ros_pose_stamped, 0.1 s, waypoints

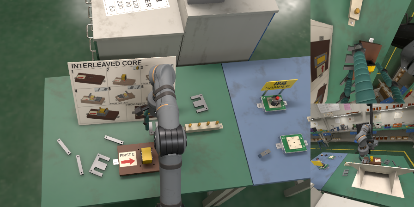R 428 -325 897, -22 24 -95, -96 -23 17, 98. Base. Camera 211 92 2088, 23 -38 -89, -79 -61 5
pose: {position: {x: 0.4284, y: -0.3245, z: 0.8973}, orientation: {x: -0.766, y: 0.621, z: 0.163, w: 0.021}}
gripper: {position: 0.0981}
base: {forward: 0.0000, left: 0.0000, turn_left: 0.000}

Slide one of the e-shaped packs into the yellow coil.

pose: {position: {x: 0.4332, y: -0.3082, z: 0.9003}, orientation: {x: -0.716, y: 0.679, z: 0.160, w: 0.038}}
gripper: {position: 0.0869}
base: {forward: -0.0001, left: 0.0000, turn_left: 0.000}
